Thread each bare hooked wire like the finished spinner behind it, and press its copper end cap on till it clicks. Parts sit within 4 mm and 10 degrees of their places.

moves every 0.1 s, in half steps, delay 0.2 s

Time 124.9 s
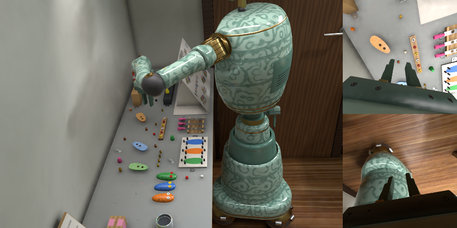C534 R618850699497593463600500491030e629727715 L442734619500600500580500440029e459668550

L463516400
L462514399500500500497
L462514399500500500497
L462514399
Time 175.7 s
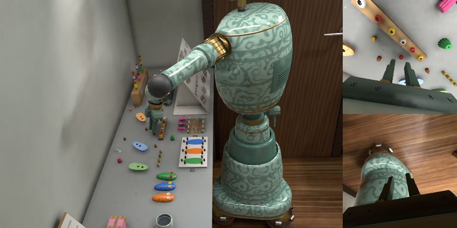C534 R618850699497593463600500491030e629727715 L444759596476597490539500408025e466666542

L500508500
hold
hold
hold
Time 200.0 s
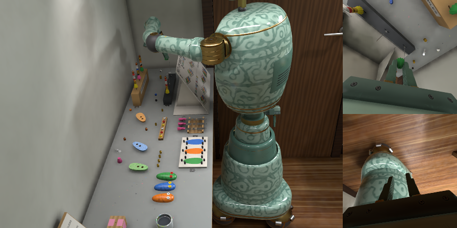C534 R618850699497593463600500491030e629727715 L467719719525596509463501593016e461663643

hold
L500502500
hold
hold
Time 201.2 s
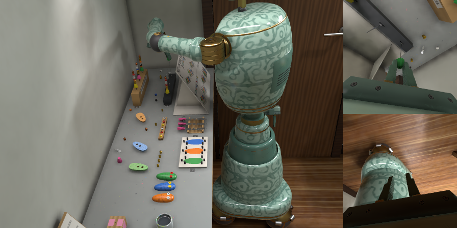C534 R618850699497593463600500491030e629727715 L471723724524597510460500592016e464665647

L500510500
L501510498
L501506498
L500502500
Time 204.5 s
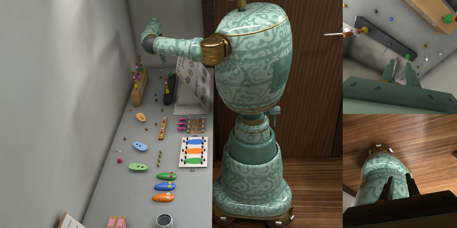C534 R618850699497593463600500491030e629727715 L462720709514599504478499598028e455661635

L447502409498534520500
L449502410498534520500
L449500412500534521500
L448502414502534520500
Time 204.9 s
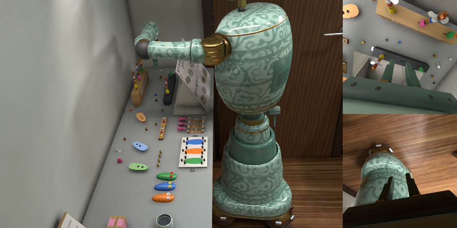C534 R618850699497593463600500491030e629727715 L451720690499600501503499600028e448660618

L444508417503532518500
L440516421503532518497
L435532429505532519500
L429546440506530517500
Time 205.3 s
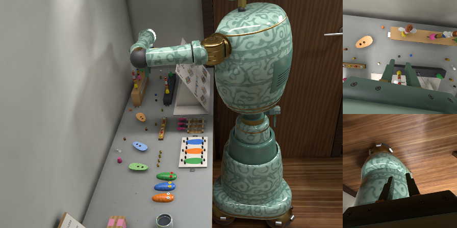C534 R618850699497593463600500491030e629727715 L441721675487599504524499597028e445662598

L426562457507528516500
L426574473506524513500
L428580484507520511500
L432578490506518510500
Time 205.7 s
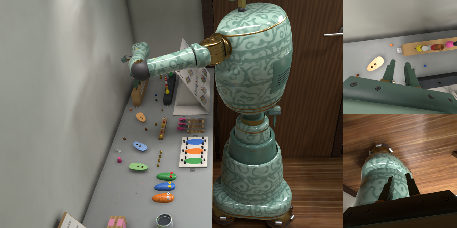C534 R618850699497593463600500491030e629727715 L424730660475596514548500588025e446668581

L448566493505514507500
L470548496504508505500
L487526499
hold
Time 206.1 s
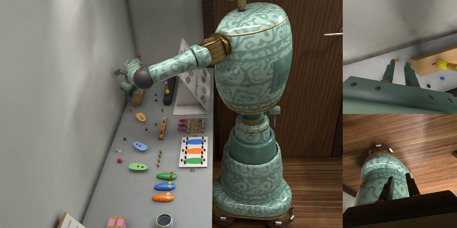C534 R618850699497593463600500491030e629727715 L412744658471594520558501581025e448676579

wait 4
L502498501
hold
hold
hold
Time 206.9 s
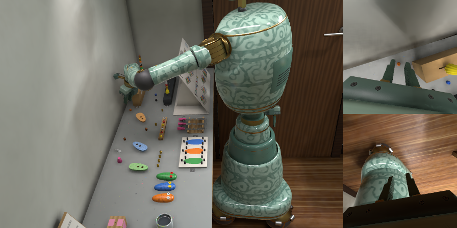C534 R618850699497593463600500491030e629727715 L409749658470593522560500580025e448677580

L502520501
L502540501
L502552501
L502550501
L500540500
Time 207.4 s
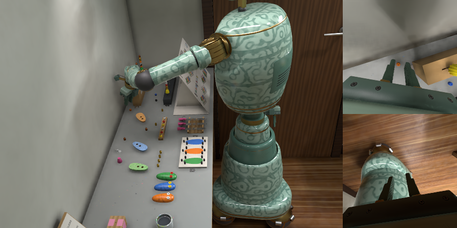C534 R618850699497593463600500491030e629727715 L409753658470593522560500580025e448679581

L500528500
L502516501
L501506498
hold
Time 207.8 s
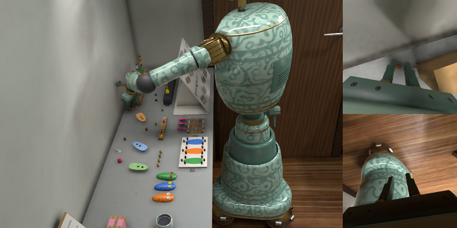C534 R618850699497593463600500491030e629727715 L409762658470593522560500580025e449683583

L500500500
L500500500
hold
L501498498500500500475
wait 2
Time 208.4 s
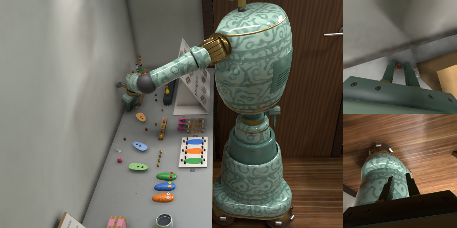C534 R618850699497593463600500491030e629727715 L409763658470593522560500580025e449684583

L500500500
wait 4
L500472500e494480494
L502442501
L512416507500504500500
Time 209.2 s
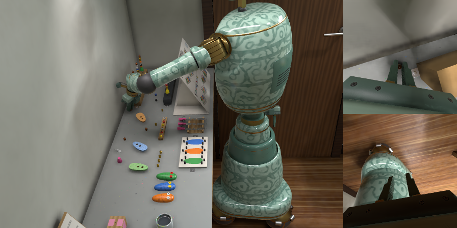C534 R618850699497593463600500491030e629727715 L409763658470593522560500580011e449684583

L530408513500510500500
L550408522500516500500
L565416531500522500500
L573422538498524499500
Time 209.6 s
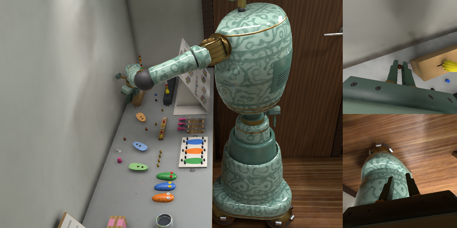C534 R618850699497593463600500491030e629727716 L412748659470593523562500578011e448677580

L575426542499526497500
L576432552501530498500
L576442561500532500500
L573454573500534500500e490482561
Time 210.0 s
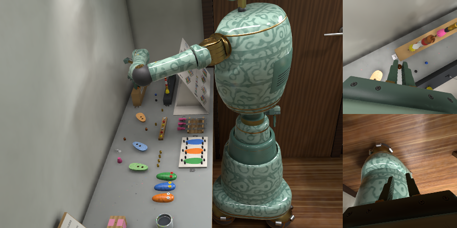C534 R618850699497593463600500491030e629727716 L426731666475593528574500567011e447671579

L570466583498536499500
L566480589501536498500
L564490593501536498500
L560496595500536500500
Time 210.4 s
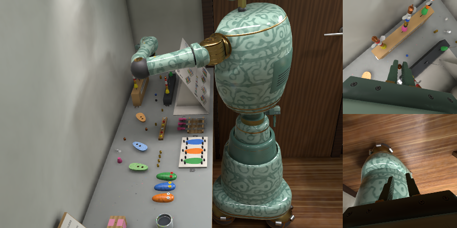C534 R618850699497593463600500491030e629727715 L442721681482593533588501547011e445667591

L557498596500538500500
L557498596502538501500
L558500594503536499500
L557500593503536499500
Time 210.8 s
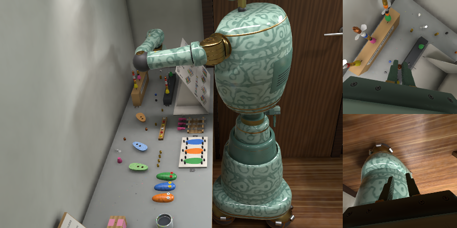C534 R618850699497593463600500491030e629727715 L455720701492593536598500522011e446669610

L553502589500534500500
L540510567502524501500
L525516540502514501500
L511514518503508499500
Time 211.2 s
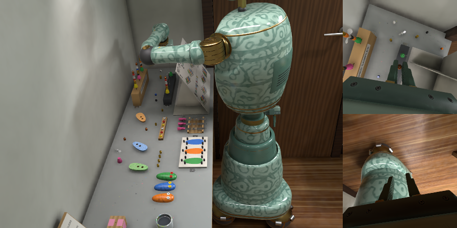C534 R618850699497593463600500491030e629727715 L467720720502593537600500495011e453671628

L503506506
hold
L500500500
hold
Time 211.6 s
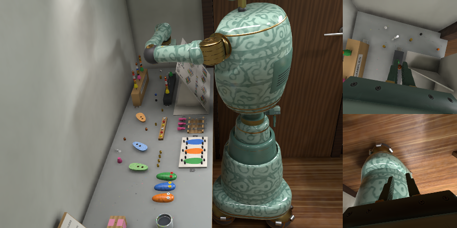C534 R618850699497593463600500491030e629727715 L470723726505593537599500488011e456673634

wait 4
L499498497
hold
hold
hold
L500504500
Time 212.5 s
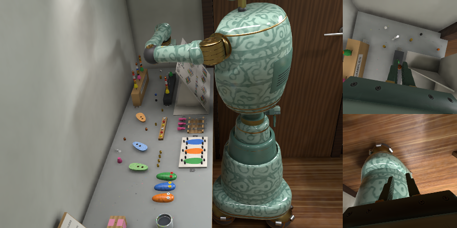C534 R618850699497593463600500491030e629727715 L470723725505593537599500488011e456673633

L500510500
L500514500
L500512500
L500510500
L500508500
